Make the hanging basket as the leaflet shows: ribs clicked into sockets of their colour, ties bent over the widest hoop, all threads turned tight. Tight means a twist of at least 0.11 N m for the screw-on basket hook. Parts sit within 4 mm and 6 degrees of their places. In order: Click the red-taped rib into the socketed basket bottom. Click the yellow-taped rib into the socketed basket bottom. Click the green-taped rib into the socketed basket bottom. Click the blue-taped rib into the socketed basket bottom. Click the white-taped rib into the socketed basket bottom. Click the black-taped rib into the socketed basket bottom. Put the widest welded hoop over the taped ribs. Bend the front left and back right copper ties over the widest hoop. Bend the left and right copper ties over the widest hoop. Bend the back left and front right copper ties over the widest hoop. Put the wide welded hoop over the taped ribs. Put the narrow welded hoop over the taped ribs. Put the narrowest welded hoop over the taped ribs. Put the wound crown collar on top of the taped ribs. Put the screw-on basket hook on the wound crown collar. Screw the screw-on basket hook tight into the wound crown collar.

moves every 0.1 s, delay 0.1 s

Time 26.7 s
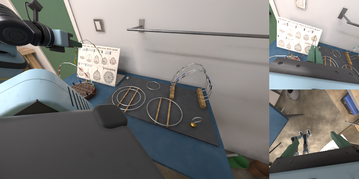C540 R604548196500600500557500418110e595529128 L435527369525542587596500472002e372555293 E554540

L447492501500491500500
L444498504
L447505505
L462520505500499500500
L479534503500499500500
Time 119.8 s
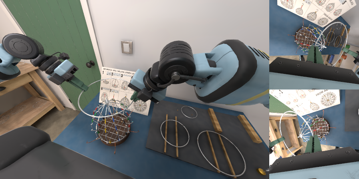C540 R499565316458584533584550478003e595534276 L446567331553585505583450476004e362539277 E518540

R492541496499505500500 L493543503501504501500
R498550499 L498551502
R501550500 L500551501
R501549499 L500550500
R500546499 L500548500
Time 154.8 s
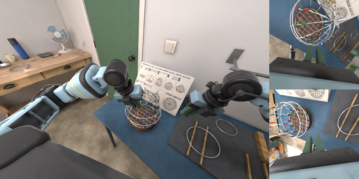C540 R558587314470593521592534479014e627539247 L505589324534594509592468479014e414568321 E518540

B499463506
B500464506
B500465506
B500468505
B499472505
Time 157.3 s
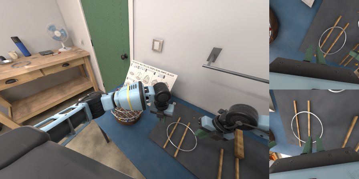C540 R585621303482598511588521457014e635551234 L543621323519598494588480457014e455577318 E518540

R517521493497504498500 L526521499499505503500
R509512496 L514511500500503501500
hold
hold
hold
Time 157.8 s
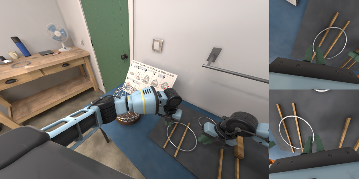C540 R592629300484598509586518452014e636554231 L552629322515599492586483451014e469578313 E518540

hold
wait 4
R499500501 L499501500
hold
hold
hold
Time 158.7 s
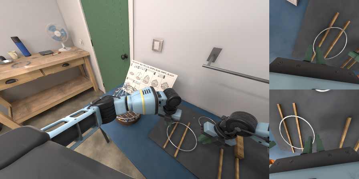C540 R591629301484598509586518452014e636554231 L552629322515599492586483451014e469578313 E518540

R499508501 L501509499
R498515503 L502519499e501505497
R497519504 L502524498e502507495
R497518504 L503521498e503507494
R498517502 L503519498
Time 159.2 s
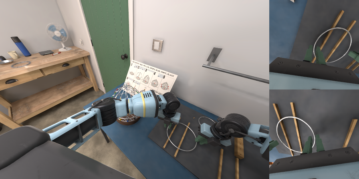C540 R590635302484598509586518452014e635556233 L553637322515599492586483451014e469580312 E518540

R498514501 L502517498
R499508500 L501510499
R500503500
hold
hold
R500500500500500500486 L500500500500500500487
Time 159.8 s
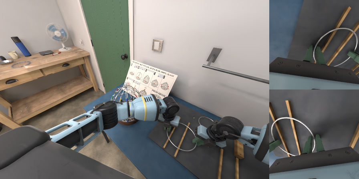C540 R590640303484598509586518452014e634559235 L554642321515599492586483451014e471583310 E518540

hold
hold
hold
R500498500 L500498501
R500488500 L500488501
R501475500 L500475501499500499500
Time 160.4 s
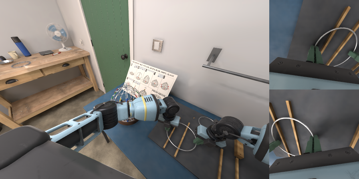C540 R590640303484598509586518451003e634559235 L554642321515599492586483451003e471583310 E518540

R501462500501500501500e505482493 L500462500
R500454500501500502500e506479491 L499455500498499498500
R500449500501499503500e506479489 L499449500498500498500
R500447500501500503500 L499447500498500498500
R501446500502500503500 L500445500498500497500
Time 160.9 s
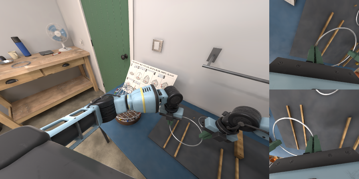C540 R590620303482598510585521452003e636550231 L554622321518598490585479452003e469576314 E518540

R501446500 L499446500498500497500e499475509
R501446501501500502500 L499445500498500498500e500473508
R499446502501500503500 L497445501498500498500e501473507
R496446503501501503500 L494447503498501498500
R491447506501501503500 L489448506498501498500
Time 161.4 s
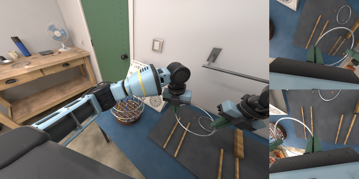C540 R589591303477596513584526453003e638541227 L554593321523597487584474453003e469562319 E518540

R481453510501502502500e492480516 L480452511498502498500
R472459514501503502500e489478522 L471459516499503498500e475472511
R462468519501503501500e484480529 L462469522499503498500e465475512
R456479522501503501500e480484535 L456479525499503499500e460479511
R453489523500504500500 L453489527500504500500e459488508
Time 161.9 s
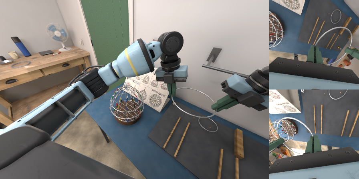C540 R577568308474595516582531451003e633531237 L543570328527595485582469451003e459549324 E518540

R452496523500504500500 L452495527500504501500e459494505
R451499524500504500500 L451498528500504501500e459492503
R451501524500504500500 L451500528500504501500e462492502
R450500524500504500500 L451500528500504500500
R450501523500504500500 L451501528500504500500e466496498
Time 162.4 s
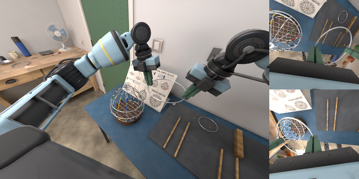C540 R551564321474595518578531446003e619525257 L518567342526595482578469446003e438544326 E518540

R450500523500504500500 L451500528500504500500e466491496
R450500524500504500500 L451500528501504501500e471492496
R451501524500504500500 L451501528501504501500e475496496
R451502524500504500500 L452502528501504501500e477492495
R452508523501504500500 L453508527500504500500e478494494
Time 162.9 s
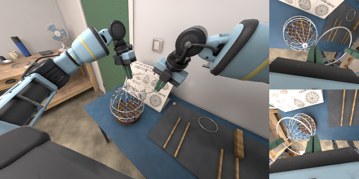C540 R525564333476595519575531441003e597522273 L493567357524595480574469441003e422542324 E518540

R456517521501504500500 L457517525500503500500e481502495
R467533515 L468533519501502501500e484512496
R480543510500502500500 L480543512501502501500
R492540504 L491540507
R498532501 L497532503
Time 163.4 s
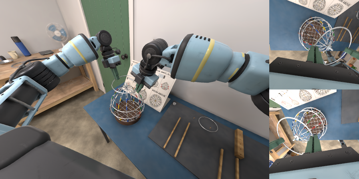C540 R505576342477595521571531437003e578527282 L474579368524595479571469437003e413545322 E518540

R500518499 L499518501
R501507499
hold
hold
hold
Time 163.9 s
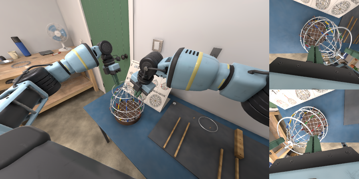C540 R504585343477595521571532437003e577531283 L474587368523595479571469437003e412549322 E518540

hold
hold
R501511500499500501500 L499509501500500501500
R501520500 L499519502499500502500
R501525500499500501500 L500524502
R501523500499500500500 L499522502
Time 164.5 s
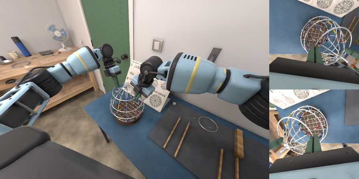C540 R504590343475595520571532437003e578534283 L474592368522595478571469437003e412550322 E518540

R501519499 L499518501
R501514499 L499512501
L499507501
hold
R501502499
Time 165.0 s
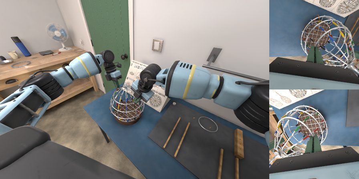C540 R504596343475595520571532437003e578538284 L474599368522595478571469437003e413554322 E518540

L499501501
R501502499499500500510 L499501501500500501510
hold
R500501500500500500500
hold
R500498500 L500499500
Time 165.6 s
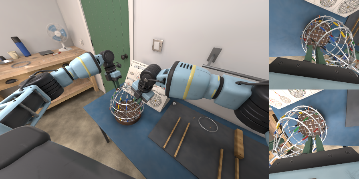C540 R504597343475595520571532437013e578539284 L473599369522595478571469437013e413554322 E518540

R503486497 L499495501
R510475494 L498490502
R525480491499501499500 L497485503
R539496488498502498500e532492488 L496482503
R548512488498502498500e537500486 L494480501501500500500
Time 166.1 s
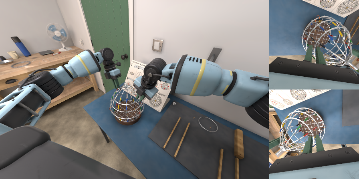C540 R510589340476595520570531436013e584534282 L472595369522595478571469437013e413552322 E518540

R550521489497502498500e537506484 L491480497501500501500
R549525489497502498500 L488485490502500502500
R548524489498502498500 L486490484503500503500
R549526489497503498500 L485495481503500504500
R550525489497503497500 L485494480503500503500e477495490
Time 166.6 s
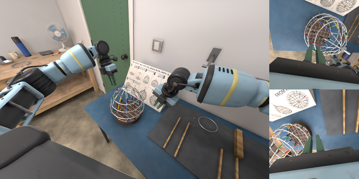C540 R535600334480596517569526432013e603538273 L467587366519596482572473436013e407549320 E518540

R550524489497503497500 L485495480503500503500
R549524489498502498500 L485495480503500503500
R549525489498502498500 L486495480502500503500
R550525489498503497500e521507480 L486495480502500503500
R550524490497503497500 L485495480503500504500
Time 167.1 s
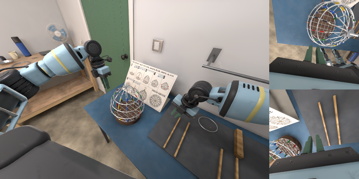C540 R562613328484598513566520428013e617544262 L459584355513598487574482435013e395547314 E518540

R550522490497503497500 L485495480503500504500
R552520490497503497500 L485495481503500503500
R552518491497503497500 L485496481503500503500
R554515493497503497500 L485495480502500503500
R555512494497504497500e509502487 L486495480502500503500e485494487
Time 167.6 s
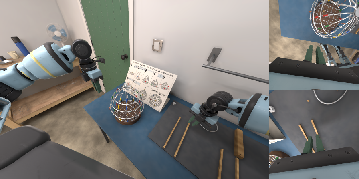C540 R589624323490599509563513423013e626548251 L451581345507600493575490434013e385546307 E518540

R556510495497504496500 L486495481503500503500
R555508496497504496500 L487495482503500503500
R554507495496504496500 L488496485502500503500
R553506496496504496500 L490497487501500502500
R544505497497503497500 L492498490501500502500
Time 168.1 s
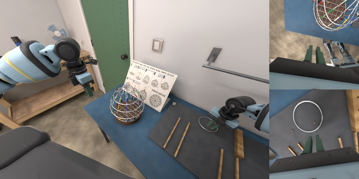C540 R619629320496600503558505419013e630550246 L444578335502600499575498434013e378544300 E518540

R533505497498503497500 L494498492
R518503499
R506500500
L500500500500500500500
hold
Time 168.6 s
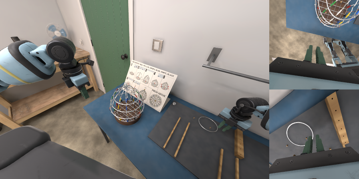C540 R633631319500600500555500416013e629552246 L442578331500600500575500434013e376544298 E518540

hold
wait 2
R501509502
R501518504
R501521504
R500518503
